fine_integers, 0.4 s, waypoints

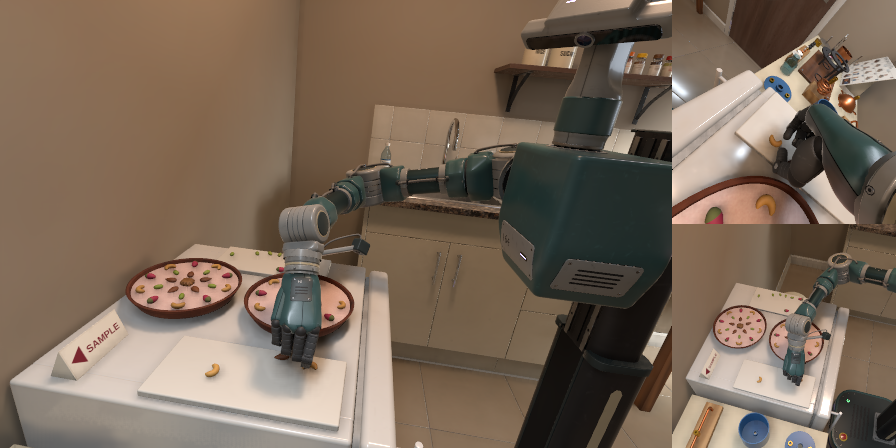R 436 119 30, 0 -1 -100, -17 99 -1, 6, tips 18 32 106, 18 62 108, 7 43 74, -10 40 66, -21 39 60. Base. Camera 369 580 432, 8 -94 -33, -99 -11 9
43560,11865,2992,2709,-31278,197,587,1759,3172,10623,1776,6217,10816,661,4302,7432,-973,4010,6568,-2123,3860,5956,0,0,0

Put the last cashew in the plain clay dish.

43523,12052,2876,2719,-31289,175,613,1759,3018,10623,1763,6360,10763,658,4306,7398,-981,4032,6526,-2056,3870,5886,5,-11,0
